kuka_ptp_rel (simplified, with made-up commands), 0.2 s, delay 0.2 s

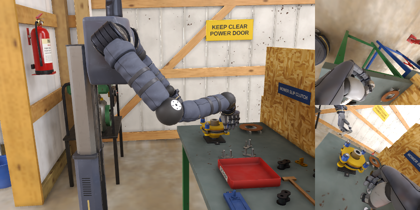R joints 39 19 -54 78 69 -48 -38, 546 26 125, 7 20 -98, 33 92 21, 18, tips 15 30 125, 21 63 125, 4 63 125, -12 64 122, -27 66 109. L joints 4 76 -55 78 15 15 -127, 450 525 80, 94 -32 -13, 12 -5 99, 0, tips 16 -39 123, 20 -51 124, 4 -54 126, -13 -52 122, -28 -69 109. Torso joints 927. Base. Camera 278 -1216 553, -4 97 -24, 100 4 -3

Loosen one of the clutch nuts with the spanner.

R: PTP_REL {A1 0.08, A2 -0.12, A3 0.00, A4 -0.27, A5 0.09, A6 -0.01, A7 -0.14}
R: GRIP(17.5)
L: PTP_REL {A1 14.19, A2 -0.95, A3 -9.09, A4 -1.18, A5 -20.04, A6 3.53, A7 17.89}
